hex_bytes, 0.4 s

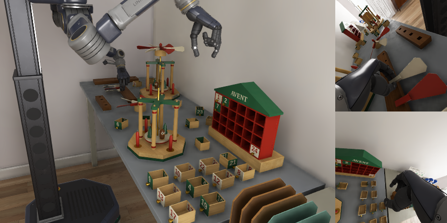R 122 125 825, 0 100 0, 100 0 -8, 22, tips 15 21 124, 15 73 126, 7 43 74, -10 40 66, -21 39 59. L -296 525 1736, 3 100 1, -37 0 93, 7, tips 15 -35 124, 24 -57 125, 6 -57 125, -10 -41 61, -21 -40 56. Base. Camera 568, 1 37 93, 100 -4 0

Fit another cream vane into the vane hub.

800800800800800800C3F8008008008008008008008008008008008008008008007F67FF680800800800FFF8008008008008008008008008008028017DB7F88057E6800800800
